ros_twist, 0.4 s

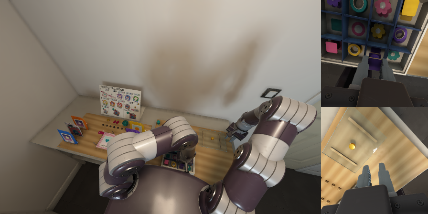R 443 -367 1025, 1 0 -100, -64 -77 0, 20. L 251 -83 920, 1 -1 -100, -1 -100 1, 26. Base. Camera 19 14 1712, 65 14 -74, 21 -98 0

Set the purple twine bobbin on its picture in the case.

right_twist: {linear: {x: 0.000, y: 0.000, z: 0.000}, angular: {x: 0.00, y: 0.00, z: 0.00}}
right_gripper: {position: 0.020}
left_twist: {linear: {x: -0.002, y: -0.002, z: 0.001}, angular: {x: 0.00, y: 0.00, z: 0.00}}
left_gripper: {position: 0.000}
cmd_vel: {linear: {x: 0.000, y: 0.000}, angular: {z: 0.000}}
